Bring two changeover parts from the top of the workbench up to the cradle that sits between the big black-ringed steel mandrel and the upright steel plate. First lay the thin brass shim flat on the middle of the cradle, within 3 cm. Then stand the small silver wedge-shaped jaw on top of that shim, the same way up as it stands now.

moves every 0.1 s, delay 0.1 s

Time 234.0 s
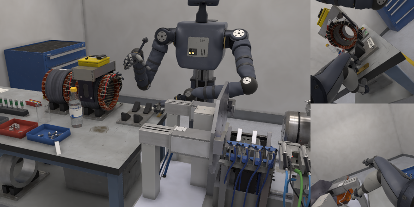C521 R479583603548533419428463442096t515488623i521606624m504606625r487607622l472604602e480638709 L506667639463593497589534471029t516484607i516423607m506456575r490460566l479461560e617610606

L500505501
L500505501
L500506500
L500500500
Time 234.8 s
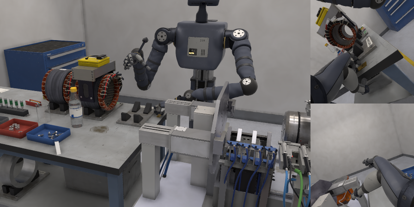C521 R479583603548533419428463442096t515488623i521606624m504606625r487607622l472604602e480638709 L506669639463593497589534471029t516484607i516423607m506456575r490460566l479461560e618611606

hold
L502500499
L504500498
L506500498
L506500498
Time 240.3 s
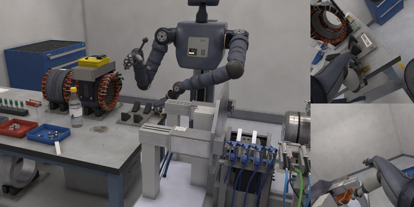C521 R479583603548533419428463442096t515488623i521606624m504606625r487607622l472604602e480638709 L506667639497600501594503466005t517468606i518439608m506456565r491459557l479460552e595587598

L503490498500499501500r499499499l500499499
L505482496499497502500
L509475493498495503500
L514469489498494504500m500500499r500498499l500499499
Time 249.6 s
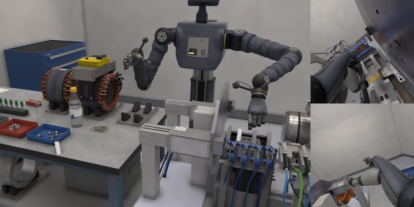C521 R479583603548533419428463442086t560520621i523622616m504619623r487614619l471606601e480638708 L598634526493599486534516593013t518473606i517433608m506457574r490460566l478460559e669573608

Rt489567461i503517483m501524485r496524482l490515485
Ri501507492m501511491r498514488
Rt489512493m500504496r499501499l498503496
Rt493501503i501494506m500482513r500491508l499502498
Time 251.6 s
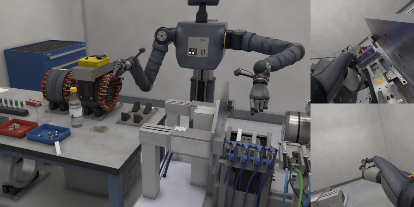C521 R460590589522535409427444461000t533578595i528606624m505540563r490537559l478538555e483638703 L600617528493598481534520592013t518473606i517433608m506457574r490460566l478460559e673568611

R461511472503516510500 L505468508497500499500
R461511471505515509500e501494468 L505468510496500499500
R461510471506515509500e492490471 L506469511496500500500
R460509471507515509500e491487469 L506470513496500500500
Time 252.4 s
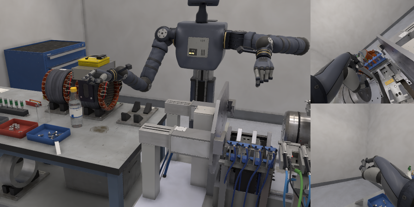C521 R424599564473551418432430479000t533578595i528606624m505540563r490537559l478538555e481630677 L605590538496595470534530589013t518473606i517433608m506457574r490460566l478460559e681562619

R459507472514512504500e489467462 L508472517496500499500
R461506473515510503500 L507473517496500499500
R464505474516507502500 L507475515496500500500
R467504476517504501500 L507477513497500500500
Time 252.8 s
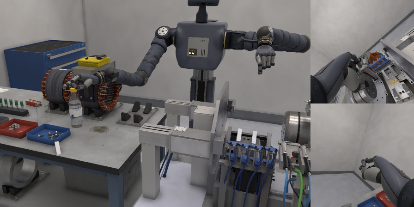C521 R407603553458565436433431474000t533578595i528606624m505540563r490537559l478538555e476616662 L608578545497593463534536587013t518473606i517433608m506457574r490460566l478460559e685560624

R471502480517501499500 L505481511498500499500
R477500486517498498500 L504486509498500499500
R484499492515494496500 L503490506
R491499496512493495500 L502493504
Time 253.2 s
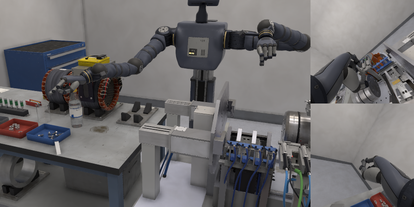C521 R396605545459579454432440457000t533578595i528606624m505540563r490537559l478538555e470595650 L610570549498592460534539586013t518473606i517433608m506457574r490460566l478460559e687559627

R496498499508493496500
R499498499506493497500
R499499500504495497500
R499499500503497498500
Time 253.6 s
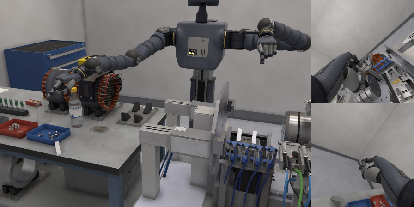C521 R394605545468586460434450444000t533578595i528606624m505540563r490537559l478538555e467583647 L611569549498592460534538586013t518473606i517433608m506457574r490460566l478460559e688559628

hold
hold
hold
R500501500 L500501500
R500504500e500505500 L500504500e501501501
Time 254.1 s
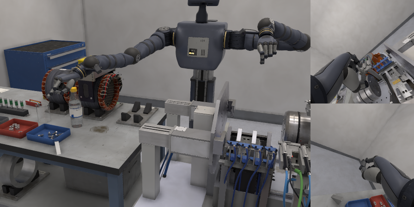C521 R394605545470587462435452442000t533578595i528606624m505540563r490537559l478538555e466579646 L611569549498592460534538586013t518473606i517433608m506457574r490460566l478460559e688559628

R500509500e500510500 L500509500e501507501
R500514500e500515501 L500514500e500514501
R500518500e500519501 L500520500e500520500
R500524500e500522500 L500523500e501522501
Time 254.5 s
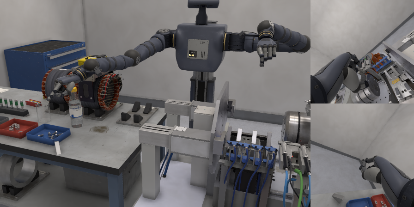C521 R394609545470587461435452442000t533578595i528606624m505540563r490537559l478538555e466583646 L611573549497592460534538586013t518473606i517433608m506457574r490460566l478460559e688562628

R500528500e500523500 L500527500e501523502
R500526500e500523500 L500525501e501523501
R499523501e500523500 L500524501e501523501
R500521501e500522500 L500522500e500523500
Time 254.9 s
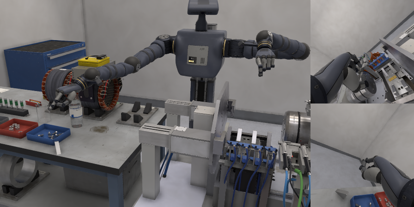C521 R394620545470587462435452442000t533578595i528606624m505540563r490537559l478538555e466593646 L611584549498592460534538586013t518473606i517433608m506457574r490460566l478460559e688572628

R501520500e500520500 L500519500e500520500
R500518500e500519500 L500518500e500519500
R499519500e500520500 L500519500e500520500
R500521500e500521500 L500522500e500522500
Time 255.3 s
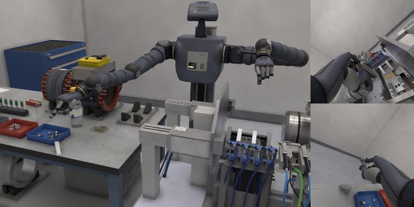C521 R394629545470587462435452442000t533578595i528606624m505540563r490537559l478538555e466602646 L611593549497592460534539586013t518473606i517433608m506457574r490460566l478460559e688581628

R500522500e500521500 L500522500e500522500
R500520500e500521500 L500521500e500521500
R500521500e500522500 L500521500e500521500
R500522500e500523500 L500521501e500522500
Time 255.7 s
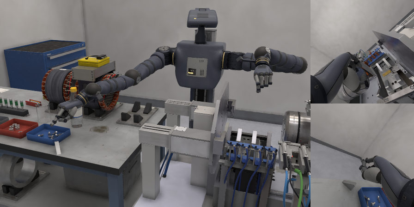C521 R394638545470587462435452442000t533578595i528606624m505540563r490537559l478538555e466611646 L611602549498592460534538586013t518473606i517433608m506457574r490460566l478460559e688590628

R500523500e500523500 L500522501e500523500
R500522500e500523500 L500522500e500523500
R500522500e500523500 L500523500e500523500
R500523500e500523500 L500523500e500523500
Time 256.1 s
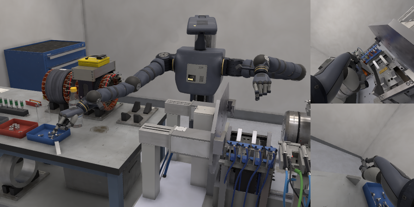C521 R394648545470587461435452442000t533578595i528606624m505540563r490537559l478538555e466621646 L611612549498592460534538586013t518473606i517433608m506457574r490460566l478460559e688600628

R500522500e500523500 L500522500e500523500
R500520500e500523500 L500519500e500522499
R500515500e500521500 L500515500e499520499
R500510500e501513500 L500510500e499514499
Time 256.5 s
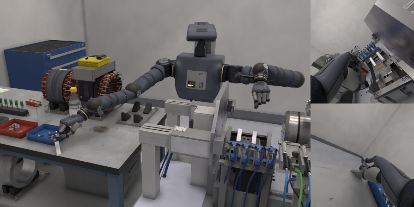C521 R394658545470587462435452442000t533578595i528606624m505540563r490537559l478538555e466631646 L611621549498592460534538586013t518473606i517433608m506457574r490460566l478460559e688610628

Re501505500 L500505501
hold
R500501501
hold
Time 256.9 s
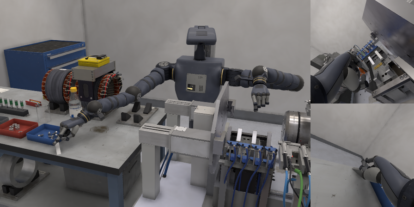C521 R394660545470587461435452442000t533578595i528606624m505540563r490537559l478538555e466635646 L611624549498592460534538586013t518473606i517433608m506457574r490460566l478460559e688613628

hold
hold
R500502500 L500500500
R500504500499500500500
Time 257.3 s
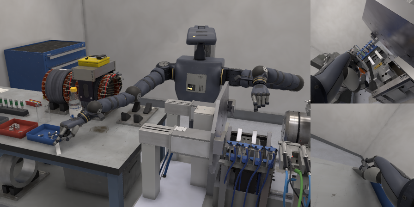C521 R394660545470587462435452442000t533578595i528606624m505540563r490537559l478538555e466635646 L611624549498592460534538586013t518473606i517433608m506457574r490460566l478460559e688613628

R501506500
R500507500499501499500
R500505500
R500504500499500500500
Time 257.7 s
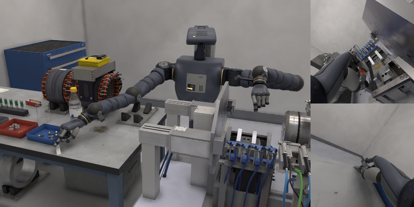C521 R394663545470587461434451443000t533578595i528606624m505540563r490537559l478538555e466636646 L611624549498592460534538586013t518473606i517433608m506457574r490460566l478460559e688613628

R501506500499500500500
R500506500499501499500
R500506500499501499500
R500506500
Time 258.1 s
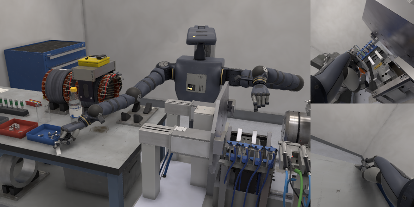C521 R394665545471587460433451444000t533578595i528606624m505540563r490537559l478538555e467637647 L611624549498592460534538586013t518473606i517433608m506457574r490460566l478460559e688613628

R500506500499500500500
R500505499
R500504500
R501503500
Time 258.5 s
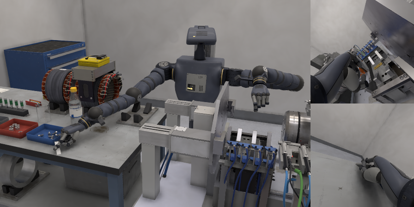C521 R394667544471586459433451445000t533578595i528606624m505540563r490537559l478538555e467637646 L611624549498592460534538586013t518473606i517433608m506457574r490460566l478460559e688613628

R500504500
R500505500
R500504501i501504497
R500503501i500504497
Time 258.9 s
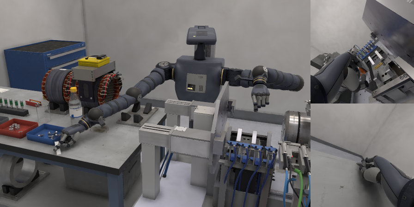C521 R395669544470586458433450445000t533578595i529608623m505540563r490537559l478538555e467637646 L611624549498592460534538586013t518473606i517433608m506457574r490460566l478460559e688613628

Ri500503497
R500502500i500503496
Ri500502496
Ri500502497
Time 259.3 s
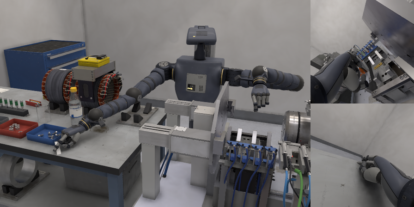C521 R395670544471586459433451445000t533578595i529611620m505540563r490537559l478538555e467637646 L611624549498592460534538586013t518473606i517433608m506457574r490460566l478460559e688613628

Ri500499501
Ri500499502
R500499500
Ri500499501
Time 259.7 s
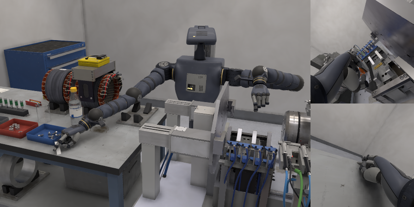C521 R395669544471586459433451445000t533578595i529611620m505540563r490537559l478538555e467637646 L611624549498592460534538586013t518473606i517433608m506457574r490460566l478460559e688613628

hold
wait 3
R500502500
R501502501501500498500
R502500502503500497500
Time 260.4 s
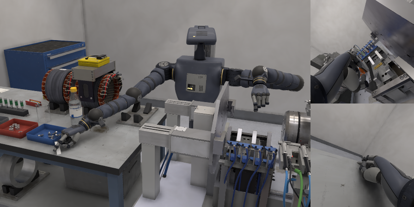C521 R395670545471586459433451445000t533578595i529611621m505540563r490537559l478538555e467637646 L611624549498592460534538586013t518473606i517433608m506457574r490460566l478460559e688613628

R503500503503500496500
R503500504503500496500i499498501
R502501504503500496500
R502500503503500497500i499498501
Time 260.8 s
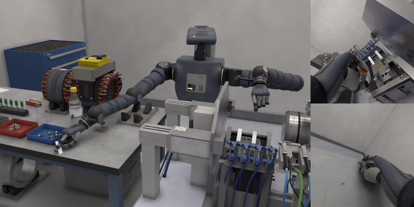C521 R396670546476590463430457443000t533578595i529611621m505540563r490537559l478538555e467637646 L611624549498592460534538586013t518473606i517433608m506457574r490460566l478460559e688613628

R502500502502500498500i499497501
R501500501
Ri500498501 L500500500
hold
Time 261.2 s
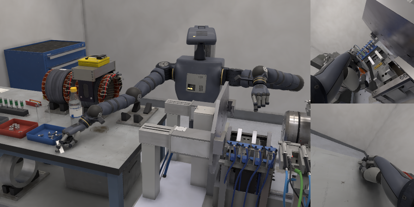C521 R397670547478591465429460442000t533578595i528610621m505540563r490537559l478538555e467637646 L611624549498592460534538586013t518473606i517433608m506457574r490460566l478460559e688613628

hold
R499498501501501499500
R498495502501503499500
R498493503501504498500
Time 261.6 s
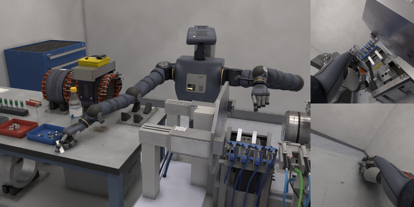C521 R396669547478591466428461442000t533578595i529609622m505540563r490537559l478538555e467636646 L611624549498592460534538586013t518473606i517433608m506457574r490460566l478460559e688613628

R498493504502504498500
R497494504502503498500i500501500
R498496504501502498500i500501499
R500498504501502498500
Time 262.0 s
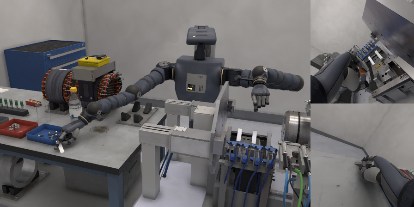C521 R395667549479593469424465445000t533578595i529609622m505540563r490537559l478538555e466633646 L611624549498592460534538586013t518473606i517433608m506457574r490460566l478460559e688613628

R503500504
R505498505502501497500
R507497507504500495500
R507496508505500493500i500499501
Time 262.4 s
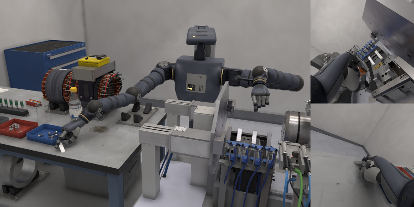C521 R397666551482594471422469446000t533578595i529610621m505540563r490537559l478538555e466636646 L611624549498592460534538586013t518473606i517433608m506457574r490460566l478460559e688613628

R507496509505500493500
R507495509505500493500
R508496509505500493500
R508496509505500494500
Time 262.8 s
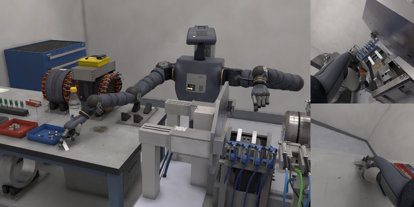C521 R401664555492597478420481444000t533578595i529610621m505540563r490537559l478538555e466635646 L611624549498592460534538586013t518473606i517433608m506457574r490460566l478460559e688613628

R507497509504500494500
R506498507503500495500
R504498506503500496500
R503499503i499499500
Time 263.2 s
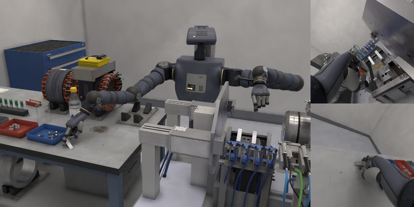C521 R404663558500599484418490443000t533578595i529610621m505540563r490537559l478538555e466635647 L611624549498592460534538586013t518473606i517433608m506457574r490460566l478460559e688613628

hold
Ri499499500
hold
Ri500499501
hold
R500500501
hold
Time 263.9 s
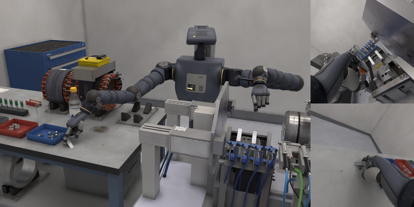C521 R404663559501599485418492443000t533578595i528610622m505540563r490537559l478538555e466635646 L611624549498592460534538586013t518473606i517433608m506457574r490460566l478460559e688613628

Ri500499500
hold
Ri500499500
hold
R499500500
R497498501
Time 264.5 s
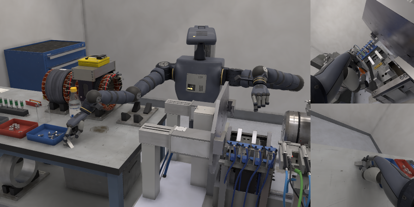C521 R404663559501599485418492443000t533578595i529610621m505540563r490537559l478538555e466635647 L611624549498592460534538586013t518473606i517433608m506457574r490460566l478460559e688613628

R496496502
hold
R499499502i500501500
R502499503501499499500
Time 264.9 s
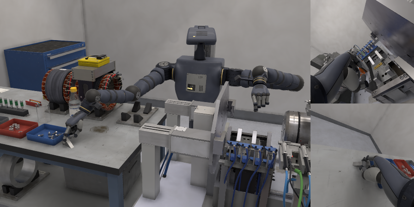C521 R403662559501599485418492443000t533578595i529609622m505540563r490537559l478538555e465634647 L611624549498592460534538586013t518473606i517433608m506457574r490460566l478460559e688613628

R504499505502499497500
R506498507502500496500i500499500
R507498508503500496500
R507498507503500496500
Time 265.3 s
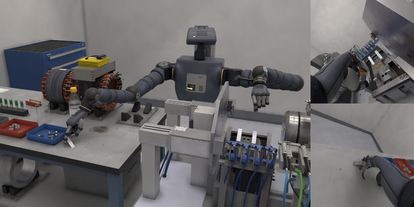C521 R405662561505599487419496442000t533578595i529611621m505540563r490537559l478538555e465635647 L611624549498592460534538586013t518473606i517433608m506457574r490460566l478460559e688613628

R507497507503500497500
R507498507502500497500i499499501
R506498506502500497500
R505499505502500497500i499498501
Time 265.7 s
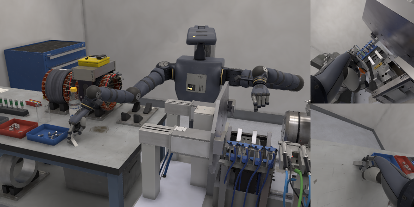C521 R408661565509599491418502442000t533578595i529611621m505540563r490537559l478538555e465637647 L611624549498592460534538586013t518473606i517433608m506457574r490460566l478460559e688613628

R504499504i500499500
Ri500499500
Ri500499500
hold
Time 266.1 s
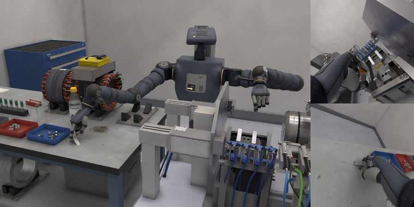C521 R410660566512599492419505442000t533578595i529610621m505540563r490537559l478538555e465638648 L611624549498592460534538586013t518473606i517433608m506457574r490460566l478460559e688613628

hold
R500499500 L500499500
R500494500e500493500 L500494500e500494500
R500486500e500485500 L500486500e500486500
R500478500e500479500 L500479501e500479500
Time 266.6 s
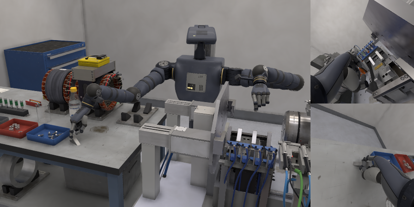C521 R410658566512599493419506442000t533578595i528609621m505540563r490537559l478538555e465636648 L611622549498592460534538586013t518473606i517433608m506457574r490460566l478460559e688613628

R500474501i500501500e500476499 L500474501e500478500
R500473501e500475499 L500473500e499477499
R500476500e500476500 L500476500e500477500
R500477500e499476500 L500476500e500477500
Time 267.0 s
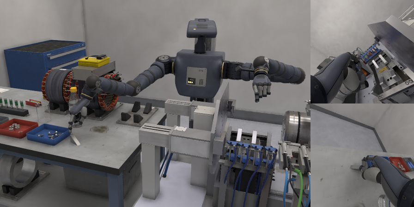C521 R410647566512599493419505442000t533578595i528610621m505540563r490537559l478538555e465626647 L611611549497592460534538586013t518473606i517433608m506457574r490460566l478460559e688603628

R500479500e500478500 L500479500e500478501
R500485500e500482501 L500485500e501480502
R500494500e500492501
hold
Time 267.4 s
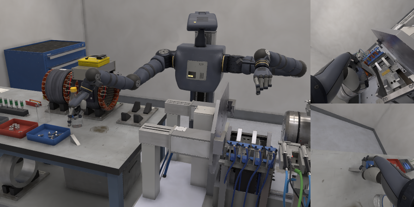C521 R410640566512599492419505442000t533578595i528610621m505540563r490537559l478538555e465617648 L611604549498592460534538586013t518473606i517433608m506457574r490460566l478460559e688594628

hold
hold
hold
hold
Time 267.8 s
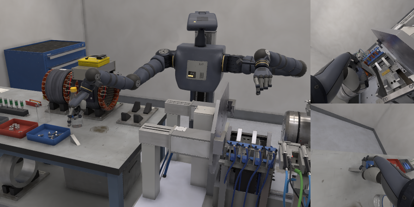C521 R409640566512599492419505442000t533578595i528610621m505540563r490537559l478538555e465617648 L611604549498592460534538586013t518473606i517433608m506457574r490460566l478460559e688593628

Rt500493508i500499501m500499505
Rt497472524i498498501m500500522r500501501
Rt491444531i496497502m500526553l501500502
Rt485423520i496496502m501559554r500501505l501501503
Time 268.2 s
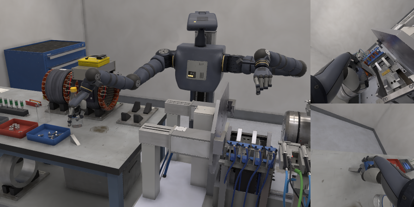C521 R409640566512599493419505442000t532563611i527609622m505538578r490538559l478538555e465617648 L611604549498592460534538586013t518473606i517433608m506457574r490460566l478460559e688593628

Rt487442508i497497502m501558536r500501504
Rt490463497m501538509l501500502
Rt495484496m500519500r500501501l500500502
Rr500501501
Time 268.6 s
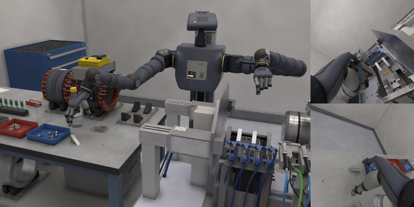C521 R409640566512599492419505442094t516493625i524606624m506598626r490539564l479538558e465617648 L611604549498592460534538586013t518473606i517433608m506457574r490460566l478460559e688593628

Rr500501501
Rr500501501
Rr500501502
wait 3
R500501499501499502500t500504501i500498500m500498500
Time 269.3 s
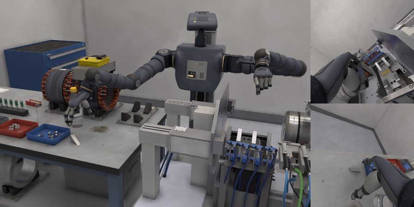C521 R409640566512599492419505442096t515488623i524605624m506606625r490541566l478538559e465617648 L611604549498592460534538586013t518473606i517433608m506457574r490460566l478460559e688593628

R499501498502499504500t500515502i500490501m500490500
R499502496502498506500t500517502i500486501m500488500
R499502495502497507500t500514500i500487500m500488500
R498503495503497508500t500510500i500489500m500488500
